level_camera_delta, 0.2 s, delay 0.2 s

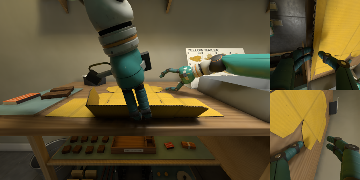R 178 112 516, -68 45 57, -35 -89 28, 63, tips 0 -41 146, 12 39 146, -12 39 146. L 18 114 213, 27 91 31, -4 -31 95, 17, tips 0 17 144, 12 -17 146, -12 -17 146. Base. Head 0 17. Camera 169, 0 30 96, 100 0 0

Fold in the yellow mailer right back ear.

R500502500500500500501t500501500i500500500m500500500 L500501500500500500495t500497501i500504501m500502501 B500500500
